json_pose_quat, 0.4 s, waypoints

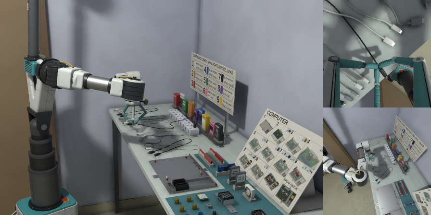R 467 -215 16, 0 0 -100, -99 12 0, 2, tips 0 -4 167, 9 6 167, -7 3 166. Base. Camera -619 -1906 796, 57 76 -31, 80 -60 1
{"arm": {"position": [0.467, -0.215, 0.016], "rotation": [0.002, -0.665, 0.747, 0.001], "gripper": 0.002, "thumb": [0.000, -0.004, 0.167], "index": [0.009, 0.006, 0.167], "middle": [-0.007, 0.003, 0.166]}, "base": [0.000, 0.000, 0.000]}

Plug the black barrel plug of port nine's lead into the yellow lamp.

{"arm": {"position": [0.445, -0.161, 0.029], "gripper": 0.000, "thumb": [0.000, -0.002, 0.165], "index": [0.005, 0.002, 0.165], "middle": [-0.005, 0.002, 0.165]}}
